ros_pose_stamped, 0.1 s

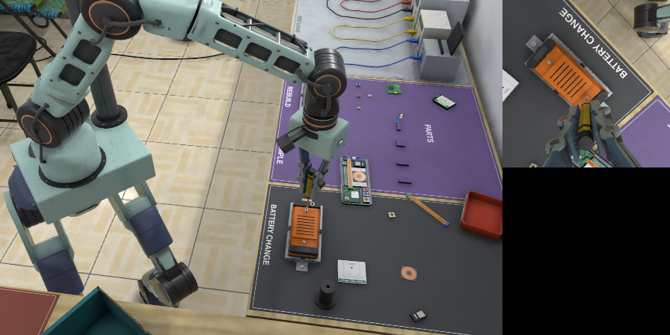R 409 384 107, 0 -1 -100, -95 -30 0, 13. Base. Camera 899 -98 856, -58 39 -72, 56 83 0
pose: {position: {x: 0.4091, y: 0.3845, z: 0.1068}, orientation: {x: 0.807, y: -0.590, z: 0.001, w: 0.004}}
gripper: {position: 0.0135}
base: {forward: 0.0000, left: 0.0000, turn_left: 0.000}

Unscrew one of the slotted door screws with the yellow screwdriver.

pose: {position: {x: 0.4090, y: 0.3845, z: 0.1058}, orientation: {x: 0.924, y: -0.383, z: 0.002, w: 0.003}}
gripper: {position: 0.0000}
